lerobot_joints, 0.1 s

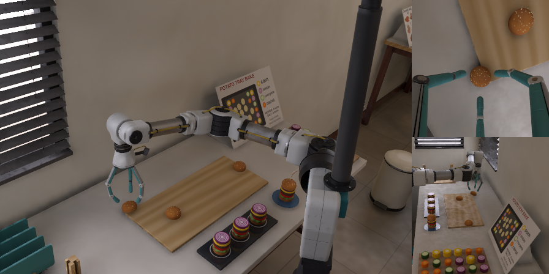R joints 94 19 -81 73 92 -98 -51, 692 -63 63, -11 5 -99, -25 97 8, 68, tips 0 -41 199, 35 20 199, -35 20 199. Torso joints 266. Base. Camera 188 1025 1113, 18 -82 -54, -96 -27 9
{"j1.pos": 93.8, "j2.pos": 19.3, "j3.pos": -81.1, "j4.pos": 72.6, "j5.pos": 91.8, "j6.pos": -98.3, "j7.pos": -50.8, "grip.pos": 39, "thumb_x.pos": 0.0, "thumb_y.pos": -40.7, "thumb_z.pos": 199.3, "index_x.pos": 34.9, "index_y.pos": 20.0, "index_z.pos": 199.3, "middle_x.pos": -35.0, "middle_y.pos": 19.7, "middle_z.pos": 199.2, "t1.pos": 266.1, "forward.pos": 0.0, "left.pos": 0.0, "turn_left.pos": 0.0}

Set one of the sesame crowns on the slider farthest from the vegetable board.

{"j1.pos": 93.1, "j2.pos": 13.3, "j3.pos": -79.2, "j4.pos": 55.2, "j5.pos": 96.6, "j6.pos": -102.4, "j7.pos": -61.0, "grip.pos": 39, "thumb_x.pos": 0.0, "thumb_y.pos": -40.9, "thumb_z.pos": 199.3, "index_x.pos": 35.0, "index_y.pos": 20.4, "index_z.pos": 199.4, "middle_x.pos": -35.4, "middle_y.pos": 19.8, "middle_z.pos": 199.2, "t1.pos": 266.1, "forward.pos": 0.0, "left.pos": -0.1, "turn_left.pos": 0.0}
